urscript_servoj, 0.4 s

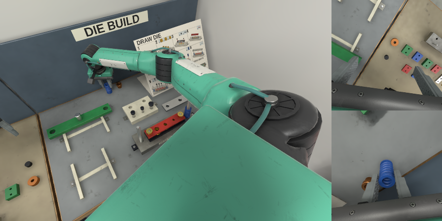R joints 67 26 -71 49 -118 79 -113, 784 -307 56, 10 -9 -99, 69 72 0, 30. L joints 79 34 -75 98 -98 100 -109, 600 141 253, 0 0 -100, -15 99 0, 110. Torso joints 753. Base. Head -47 53. Camera 109 -54 685, 41 -44 -80, -73 -69 0
servoj([1.1644, 0.4465, -1.2475, 0.8618, -2.0646, 1.3764, -1.9758]) # right
rq_move(186) # right
servoj([1.3826, 0.5889, -1.3121, 1.7135, -1.7102, 1.7433, -1.8962]) # left
rq_move(0) # left
set_torso([0.753])
set_base([0.000, 0.000, 0.0000])
set_head([-0.8158, 0.9212])

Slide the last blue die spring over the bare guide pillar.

servoj([1.1566, 0.5559, -1.2467, 1.1261, -2.0681, 1.4690, -1.7967]) # right
rq_move(208) # right
servoj([1.3826, 0.5895, -1.3119, 1.7154, -1.7102, 1.7434, -1.8951]) # left
set_base([0.000, 0.000, 0.0002])
set_head([-0.8131, 0.9199])
